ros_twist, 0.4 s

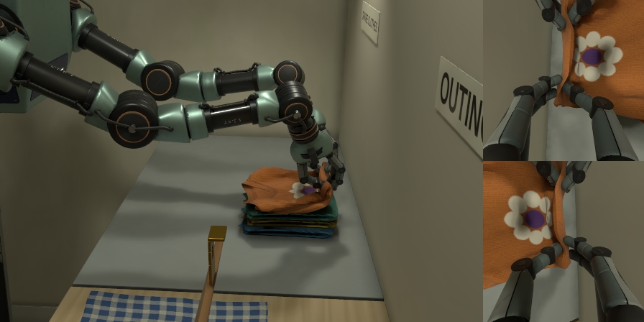R 750 -54 124, 37 36 -86, 92 -1 39, 3, tips 0 -10 146, 12 7 148, -12 13 146. L 750 55 123, 36 -36 -86, -92 0 -39, 2, tips 0 7 145, 12 -10 148, -12 -16 146. Base. Camera 611 -1377 628, -4 94 -33, 100 4 2

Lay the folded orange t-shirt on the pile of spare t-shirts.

right_twist: {linear: {x: 0.000, y: 0.000, z: 0.000}, angular: {x: 0.00, y: 0.00, z: 0.00}}
right_gripper: {position: 0.000}
right_thumb: {thumb_x: 0.000, thumb_y: 0.000, thumb_z: 0.000}
right_index: {index_x: 0.000, index_y: 0.000, index_z: 0.000}
right_middle: {middle_x: 0.000, middle_y: 0.000, middle_z: 0.000}
left_twist: {linear: {x: -0.001, y: 0.000, z: 0.000}, angular: {x: 0.00, y: 0.00, z: 0.00}}
left_gripper: {position: 0.000}
left_thumb: {thumb_x: 0.000, thumb_y: 0.000, thumb_z: 0.000}
left_index: {index_x: 0.000, index_y: 0.000, index_z: 0.000}
left_middle: {middle_x: 0.000, middle_y: 0.000, middle_z: 0.000}
cmd_vel: {linear: {x: 0.000, y: 0.000}, angular: {z: 0.000}}
